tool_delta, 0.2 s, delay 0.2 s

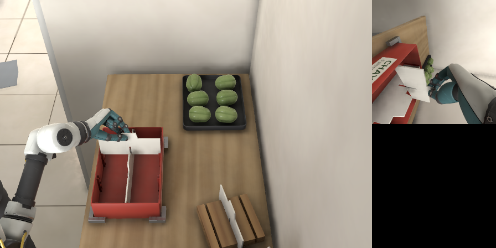R -183 991 846, 78 62 5, -1 -7 100, 0, tips 15 40 125, 24 54 126, 6 55 125, -10 43 56, -22 42 51. Base. Camera 1140, 0 74 67, 100 0 0

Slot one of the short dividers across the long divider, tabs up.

R511499509t502512496i498493497m499495498r500499500l500500500 B500500500
